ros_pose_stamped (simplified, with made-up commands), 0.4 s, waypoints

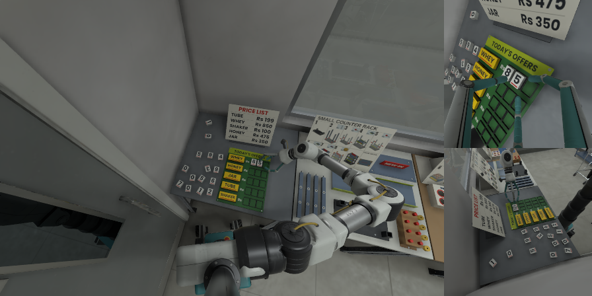R 472 -325 58, 20 51 -84, -32 -78 -54, 55, tips 0 -34 200, 30 17 200, -29 17 200. Base. Camera 41 -20 1153, 45 -5 -89, -12 -99 -1
pose: {position: {x: 0.4720, y: -0.3253, z: 0.0581}, orientation: {x: -0.941, y: 0.183, z: -0.052, w: 0.279}}
gripper: {position: 0.0552}
thumb: {thumb_x: 0.0000, thumb_y: -0.0342, thumb_z: 0.1997}
index: {index_x: 0.0296, index_y: 0.0170, index_z: 0.1995}
middle: {middle_x: -0.0292, middle_y: 0.0167, middle_z: 0.1997}
base: {forward: 0.0000, left: 0.0000, turn_left: 0.000}

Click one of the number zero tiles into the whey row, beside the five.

pose: {position: {x: 0.5744, y: -0.2022, z: 0.0639}, orientation: {x: -0.872, y: 0.414, z: -0.109, w: 0.236}}
gripper: {position: 0.0566}
thumb: {thumb_x: 0.0000, thumb_y: -0.0348, thumb_z: 0.1996}
index: {index_x: 0.0303, index_y: 0.0174, index_z: 0.1995}
middle: {middle_x: -0.0299, middle_y: 0.0168, middle_z: 0.1996}
